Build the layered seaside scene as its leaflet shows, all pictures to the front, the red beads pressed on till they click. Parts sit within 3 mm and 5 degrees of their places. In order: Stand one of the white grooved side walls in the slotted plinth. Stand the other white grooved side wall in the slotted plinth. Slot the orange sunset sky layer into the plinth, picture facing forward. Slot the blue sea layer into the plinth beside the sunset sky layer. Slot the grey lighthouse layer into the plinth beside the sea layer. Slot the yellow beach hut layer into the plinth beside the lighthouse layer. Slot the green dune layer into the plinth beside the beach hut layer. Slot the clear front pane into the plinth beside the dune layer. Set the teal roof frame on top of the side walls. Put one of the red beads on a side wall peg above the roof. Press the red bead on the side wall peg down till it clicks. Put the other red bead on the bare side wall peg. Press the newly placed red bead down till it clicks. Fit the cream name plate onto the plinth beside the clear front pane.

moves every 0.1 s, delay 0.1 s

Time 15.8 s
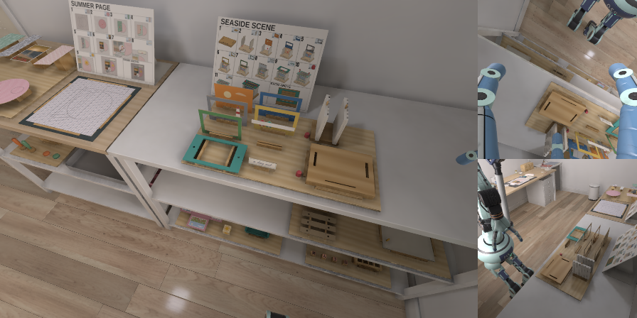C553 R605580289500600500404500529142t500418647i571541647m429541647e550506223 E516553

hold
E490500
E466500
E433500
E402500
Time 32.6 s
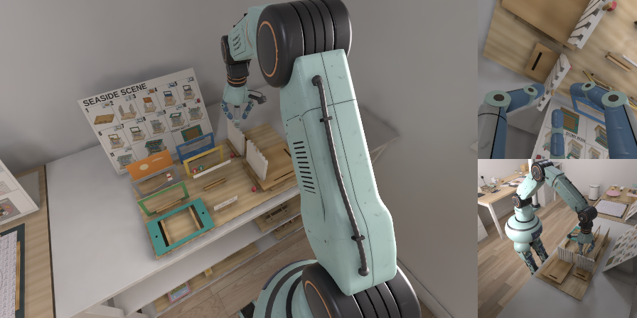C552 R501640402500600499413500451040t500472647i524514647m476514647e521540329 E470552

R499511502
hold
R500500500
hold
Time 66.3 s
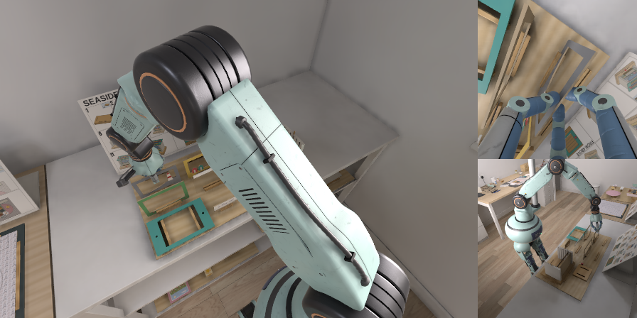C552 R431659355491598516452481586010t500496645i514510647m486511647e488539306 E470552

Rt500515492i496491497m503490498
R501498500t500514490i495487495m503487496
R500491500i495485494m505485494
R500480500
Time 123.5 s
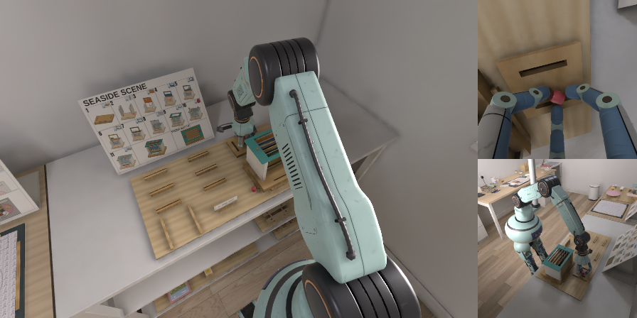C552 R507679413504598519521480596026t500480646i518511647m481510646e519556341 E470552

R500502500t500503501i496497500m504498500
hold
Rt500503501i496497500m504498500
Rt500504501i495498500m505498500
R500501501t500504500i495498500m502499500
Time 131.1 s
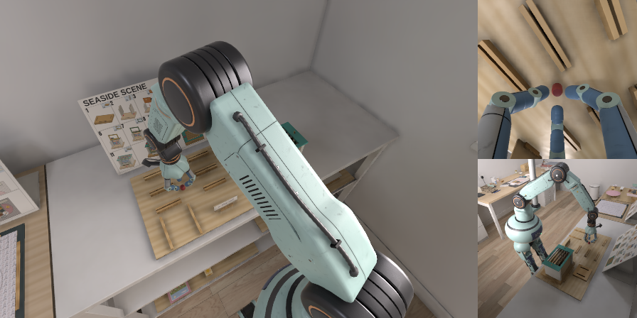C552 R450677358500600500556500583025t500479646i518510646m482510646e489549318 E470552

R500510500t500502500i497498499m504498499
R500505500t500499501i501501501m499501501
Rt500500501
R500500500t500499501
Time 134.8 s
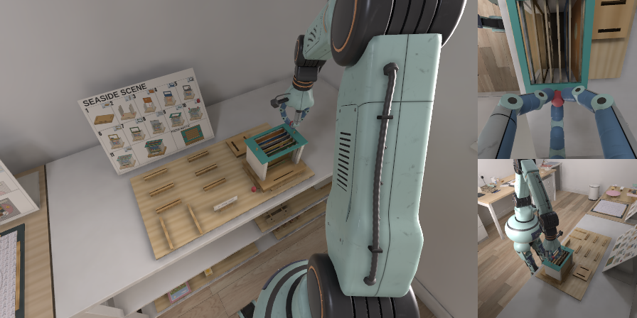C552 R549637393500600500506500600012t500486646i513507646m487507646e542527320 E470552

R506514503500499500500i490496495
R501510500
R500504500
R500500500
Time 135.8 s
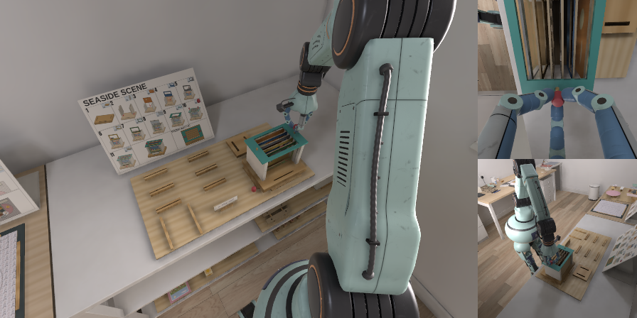C552 R552642394499600499504501600012t500487646i512508646m487507646e545530324 E470552

R500506500498500502500
R500507500498500501500
R500507500
R500507500
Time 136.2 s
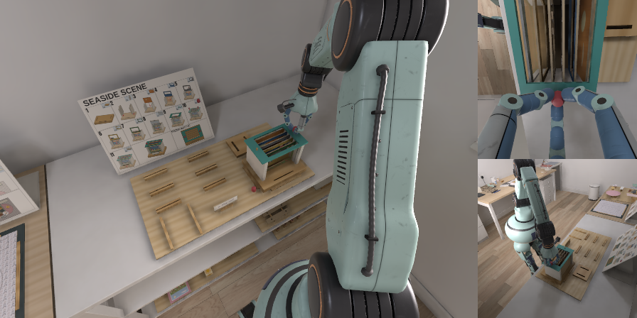C552 R552645394495600494504506600012t500487646i512508646m487507646e546533327 E470552

R500505500
hold
hold
R500501500t500506497i493497497m508495496
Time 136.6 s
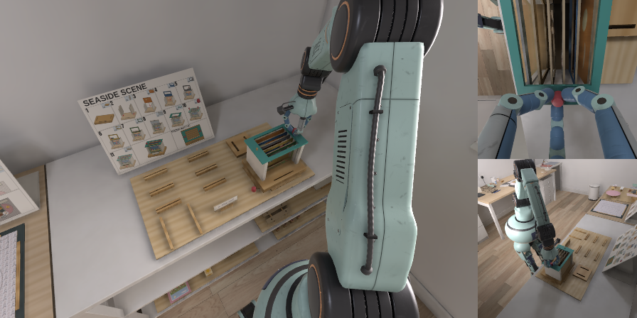C552 R552647394495600494504506600012t500487646i512508646m487507646e546534328 E470552

Rt500502499i498499499m503498499
Rt500499500i501501500m499501500
R500499500t500497500i503502500m497502500
R500495500502500499500t500496500i503502500m496502500
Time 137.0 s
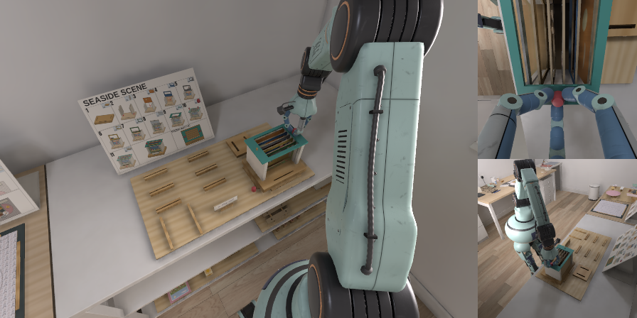C552 R552647394495600494504506600013t500486646i513508646m487507646e546534328 E470552

R500490500503500497500
R499487500503500497500t500497500m498501500
R499487500503500497500t500498500i501500500m499501500
R500493500502500498500t500498500i501500500
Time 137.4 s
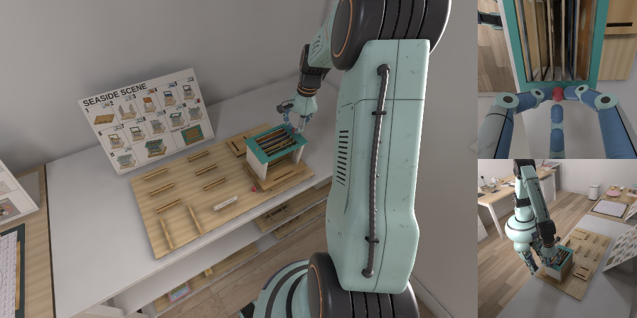C552 R552643394498600498504502600021t500482646i516510646m483509646e545531325 E470552

hold
hold
hold
R500499500t500504500i497498500m504498500
hold
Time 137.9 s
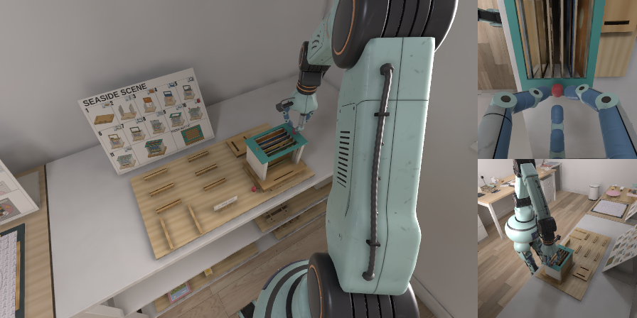C552 R552642394500600499504501600024t500480646i517510646m483510646e544529323 E470552

Ri497498500
Rt500504500i496498500m504498500
R500501500m504498500
R500502500t500504500i496498500m504498500
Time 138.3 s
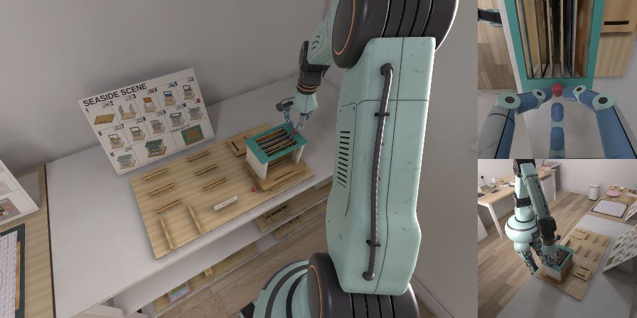C552 R552641394500600499504501600015t500484646i514508646m487508646e544529323 E470552

Rt500504500i496498500m504498500
R500501500t500504500i496498500m504498500
R500503500t500504500i496498500m504498500
R501505500t500504500i496497500m504497500
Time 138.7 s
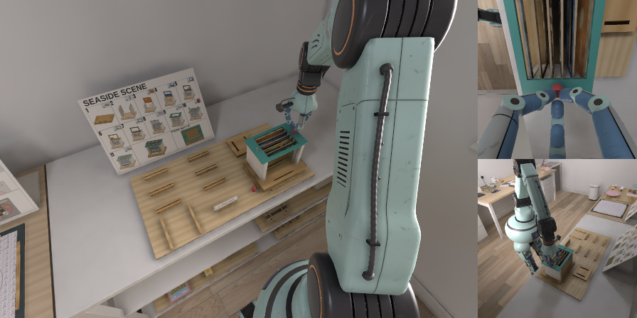C552 R552642394500600499504501600005t500489646i510506646m491505647e544530324 E470552

R501508500t500504500i496497500m504497500
R500509500t500504500i498498500
R500513499t500505497i492496495m508496495
R500516499
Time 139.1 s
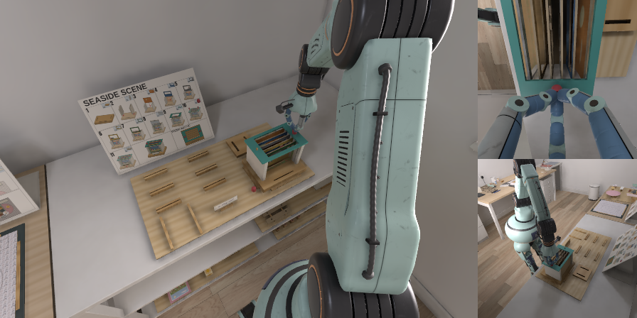C552 R553643395500600500504500600000t500492647i508504647m493503647e545530325 E470552

hold
hold
R500515499
R500515499499500500500
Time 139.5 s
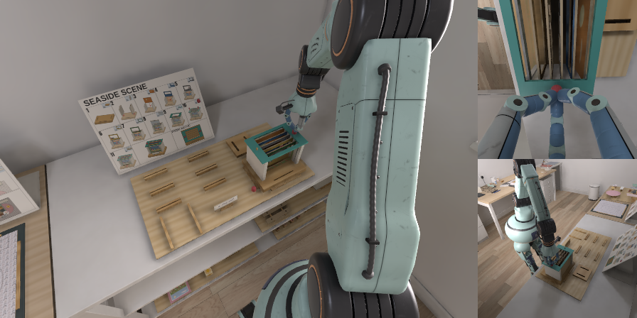C552 R553644395500600501504499600001t500492646i508504646m493503646e545530325 E470552

hold
hold
R500509499i492496497
R499503499t500500499i497499498m503499498
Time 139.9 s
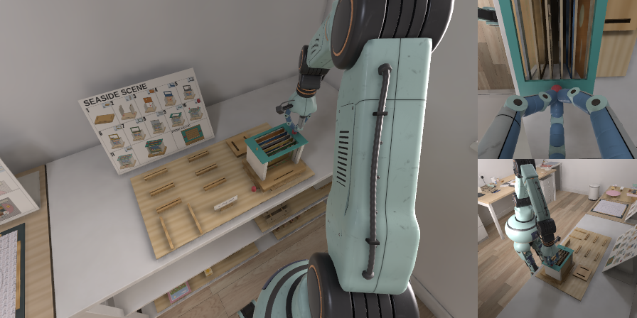C552 R553644395500600501504499600001t500492646i508504646m493503646e545530325 E470552

R500497500t500492501i505504500m495504500
R500492500t500486501i510507501m489507501
R500492500i511507501m488507501
hold
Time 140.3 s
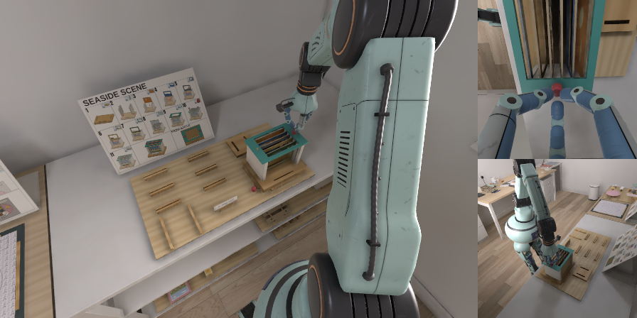C552 R552641394500600500504500600015t500483646i513508646m487507646e544530324 E470552

R500500500
hold
R499499499
R496493495500503500500
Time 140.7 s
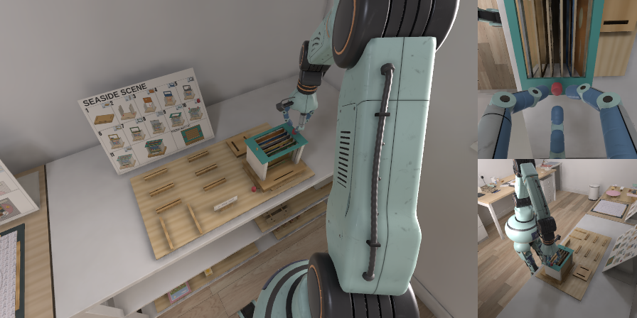C552 R552641394500600500504500600027t500478647i519511646m481511647e544529323 E470552

R490488489501507499500
R479489478502513498500
R468495466503520497500m501500500
R461499458504525496500
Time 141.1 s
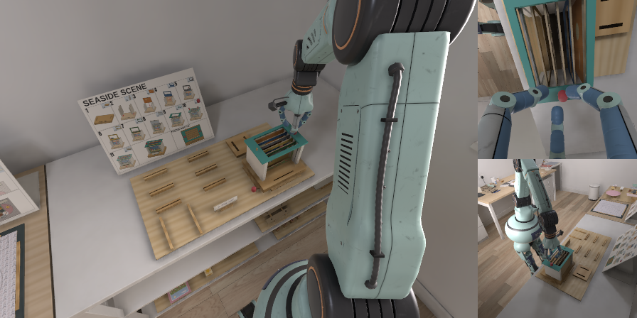C552 R546637387502600502519498598027t500478647i519511646m481511647e541525317 E470552

R458501455505527496500
R457501453506528497500
R458502454506527498500
R462505459506525499500
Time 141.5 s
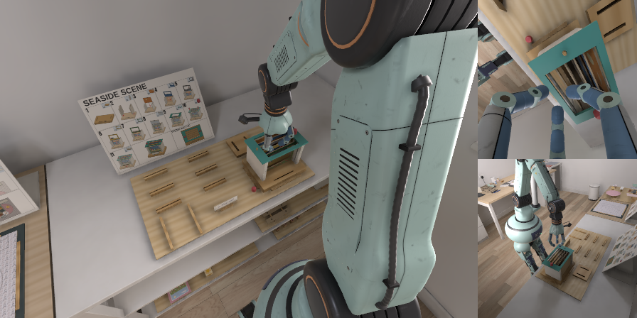C552 R528637368510599508556487582027t500478647i519511646m482511647e533516303 E470552

R467511465505522499500
R477525477503515500500
R489538489501508500500
R497544496
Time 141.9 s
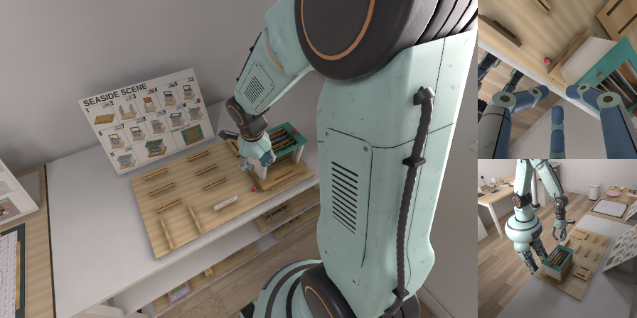C552 R515645355515598512575481563027t500478647i519511646m482511647e527514297 E470552

R499544499500501501500
R500543499
R500540500
R500532500
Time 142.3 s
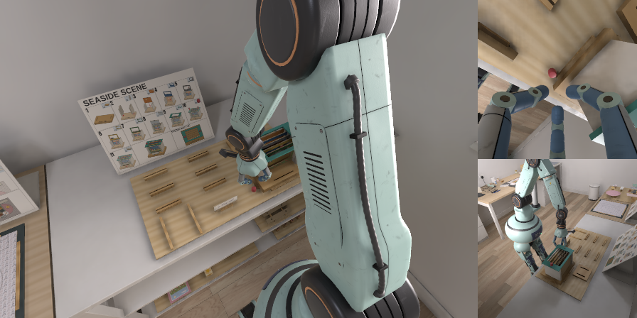C552 R515664354515598511576481562027t500478647i519511646m482511647e520523311 E470552

R500524500
R500513500
hold
hold
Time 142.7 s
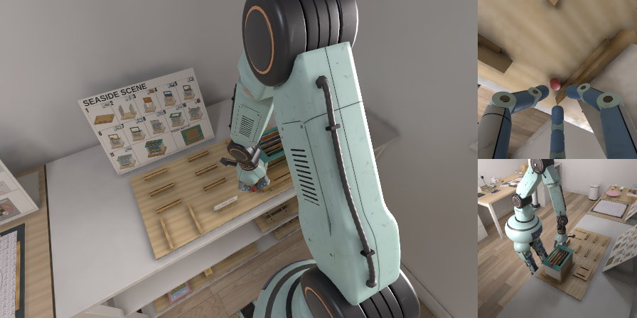C552 R515673354515598511576481562027t500478647i519511646m482511647e517530318 E470552

hold
R500505500
R500511500
R500515501
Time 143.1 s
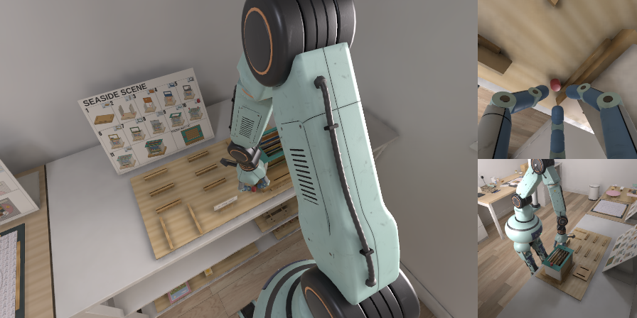C552 R515674354515598511576481562027t500478647i519511646m482511647e517531319 E470552

R500515501
R500512500
R499509500
R499505500
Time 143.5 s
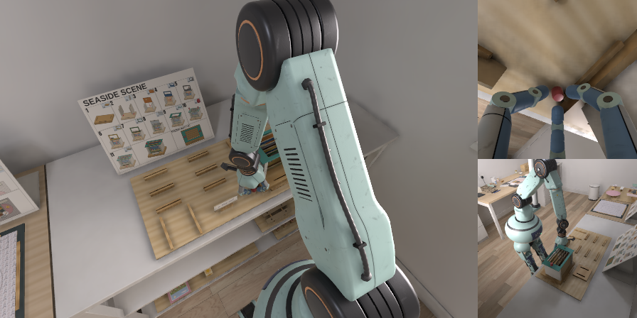C552 R515680354515598511576481562027t500478647i519511646m482511647e515535323 E470552

hold
hold
hold
Rt500505500i496498500m504497500
R500501500
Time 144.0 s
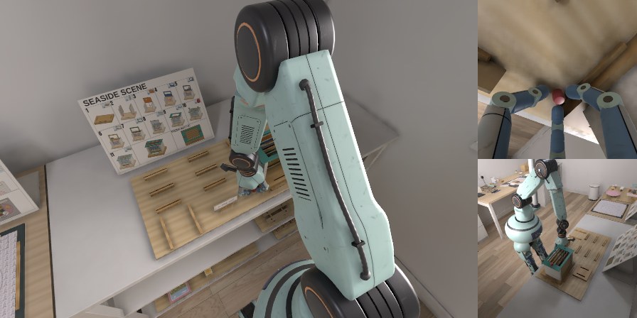C552 R515681354515598511576481562027t500478647i519511646m482511647e514536324 E470552

Rt500505500m504497500
R500500500t500505500i496498500m504497500
R500499500t500505500i496498500m504498500
Rt500505500i496498500m505498500
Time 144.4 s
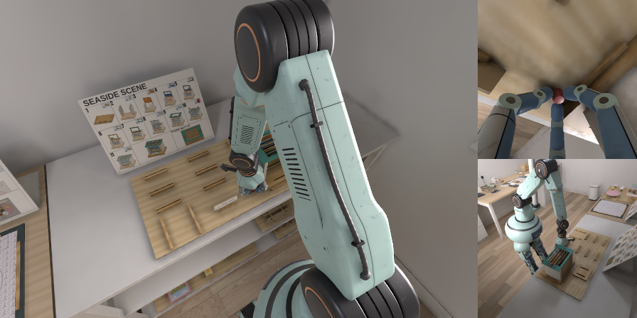C552 R515682354515598511576481562017t500484647i515509646m486508647e514537324 E470552

Rt500501499i498499499m503499499
R500498500t500504497i494496496m506496496
R500490500t500507496i490494494m510494493
R500480500t500508496i490494494m510494494
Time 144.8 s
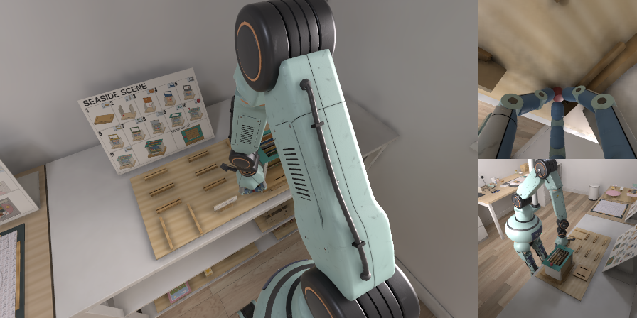C552 R515680354515598511576481562010t500487646i512507646m489506646e515536324 E470552

R501463500t500503499i496497498m504498498
R501449500t500502499i497498499m503498499
R501442500500499500500t500500503i502501504m498501504
R500439502499497500500m499501503
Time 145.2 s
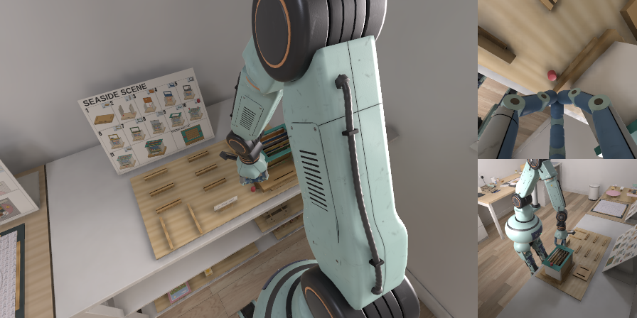C552 R515662355515598512576481562000t500491644i507504643m494503643e519525313 E470552

R501443506499493500500t500501502i500500503m500500503
R502450511499489500500t500505500i497499501m503498501
R502466513499487500500i495498500m504498500
R501487509499491499500t500503499i497498499m502499499
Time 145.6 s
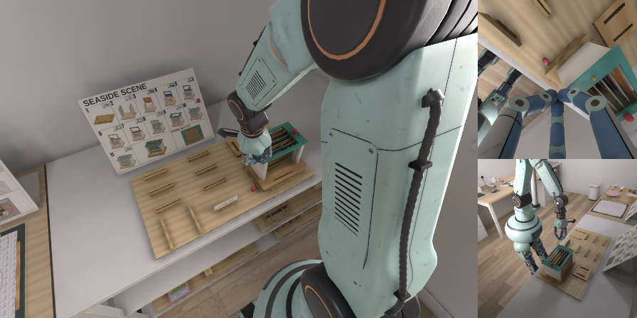C552 R515641357513598513570482569001t500492647i508505647m493504647e528514296 E470552

R500498504500497499500t500505497i494496496m507496496
Rt500506497i494496496
hold
R500501499500501500500t500505498m506496497
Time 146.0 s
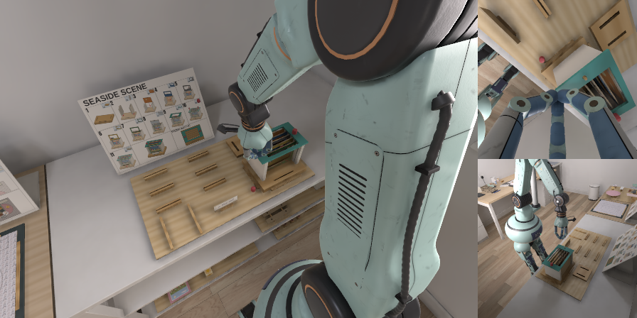C552 R515637359512598513564482575000t500493647i507504647m494504647e529513295 E470552

R497505496500505501500t500500499i499499498m502498498
R494512491500510501500t500492499i506503499m494503499
R492525486500516501500t500486500i511506500m488506500
R492538485501519501500t500487500m488506500
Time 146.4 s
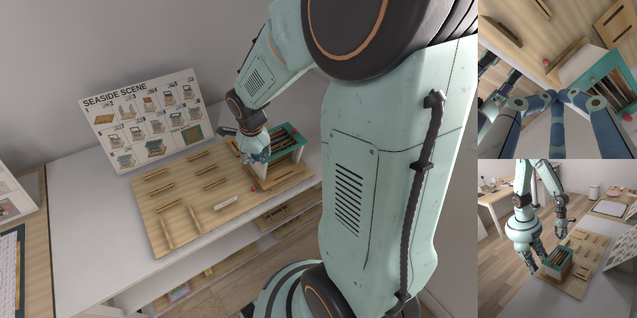C552 R514641357513598512572483567004t500489646i509505646m492505646e528513296 E470552

R496547491500513501500t500492500
R501549498500506501500
R504546502
R505539503i501501500m500501500
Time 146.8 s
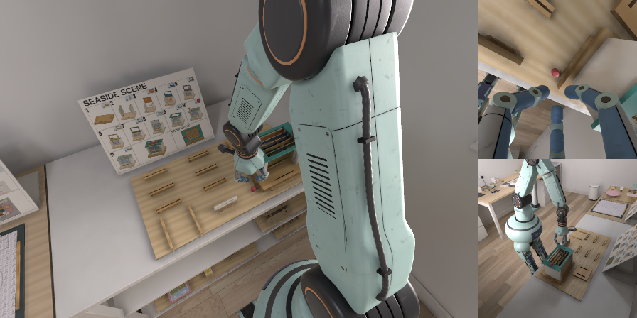C552 R513662353514599510582483554026t500479647i518510647m482510647e521521308 E470552

R504528502
R503520502
R501510501
R500503500
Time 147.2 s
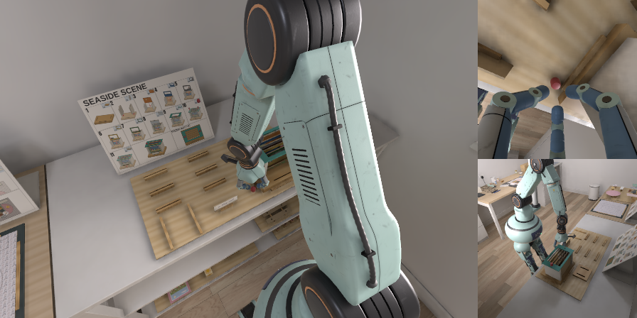C552 R514673354514599510583483554026t500479646i519511647m482511647e517530318 E470552

R500500500
hold
R500501500
R500506501
R500511501
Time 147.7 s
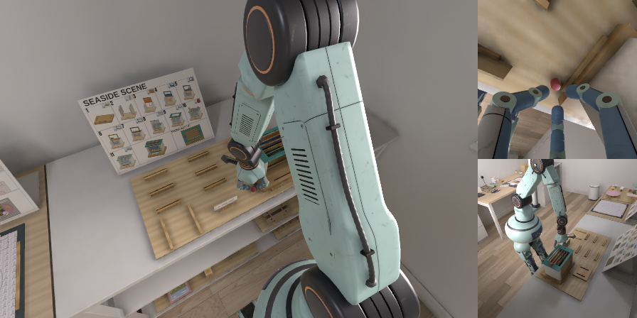C552 R514673354513599510582483554026t500479646i519511647m482511647e517530319 E470552

R500514501
R500515501
R500513501
R500510500
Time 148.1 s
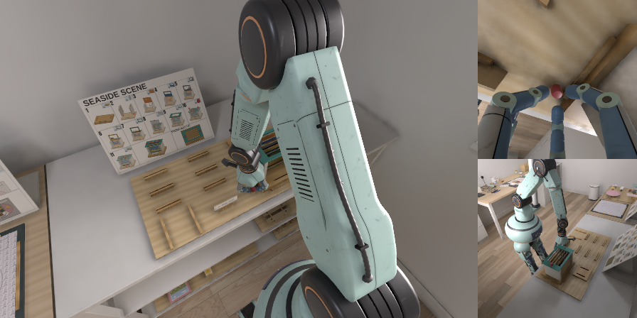C552 R514679355514599510582483554026t500479646i519511647m482511647e516535323 E470552

hold
hold
R500500500
hold
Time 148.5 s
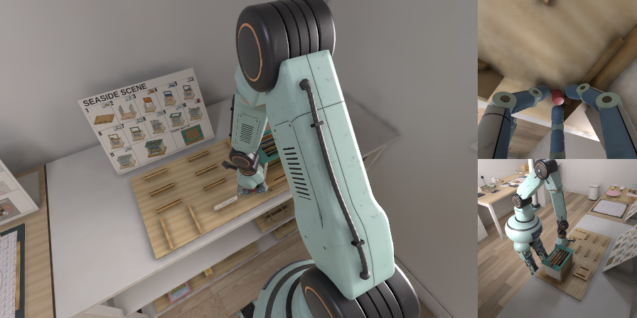C552 R514682355513599510582483554026t500479646i519511647m482511647e515537324 E470552

Rt500501500i499499500m501499500
Rt500506498i491495496m508495496
Rt500514494i481489490m518489490
Rt500522489i473485482m527485482
Rt500499500i502501501m498501501
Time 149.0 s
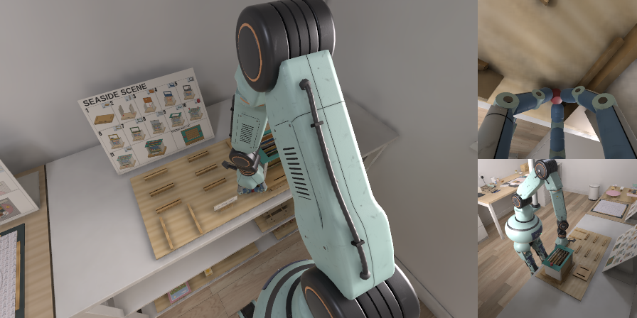C552 R514682355513599510582483554010t500485644i510506643m489506643e515537325 E470552

Rt500500501i502501502m498500502
Rt500497502i501500501m499499501
R500502500t500500501i499498500m501498500
Rt500502499i497497499m503498499
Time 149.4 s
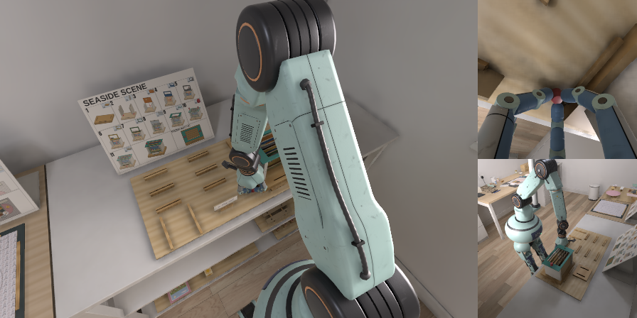C552 R514682355513599510582483554013t500484645i512507644m488507644e515537324 E470552

R498501500499501501500
R496501501499502502500i497498499
R496501501498502503500
R496502501498502503500
